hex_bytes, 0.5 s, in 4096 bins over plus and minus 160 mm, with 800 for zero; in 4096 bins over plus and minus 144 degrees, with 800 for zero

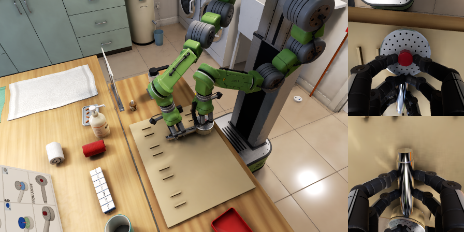R 5 794 598, 25 96 -10, -37 20 91, 21, tips 19 -19 146, 18 18 146, -18 18 146, -18 -17 146. L 106 762 637, 0 100 0, 45 0 -89, 20, tips 18 17 147, 18 -19 146, -18 -6 142, -18 6 142. Camera 825, -1 75 66, 100 2 0

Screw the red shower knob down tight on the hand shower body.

800800800800800800F3080080080080080080080080080080080080086773A807804800B58F5D800800800800800800800800800800800800
